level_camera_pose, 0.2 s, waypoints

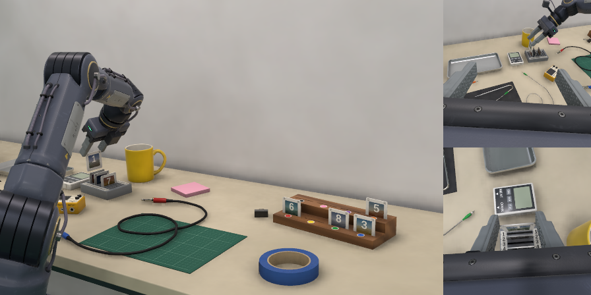R -361 419 1653, -51 72 47, 68 0 74, 50. L -757 219 1480, 79 31 53, 55 2 -83, 110. Base. Camera 1334, -1 25 97, 100 3 0
R410605663449572547568500574050 L311555620579531553555502417110 B500500500

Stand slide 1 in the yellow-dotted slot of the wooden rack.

R414596660451572549571501570046
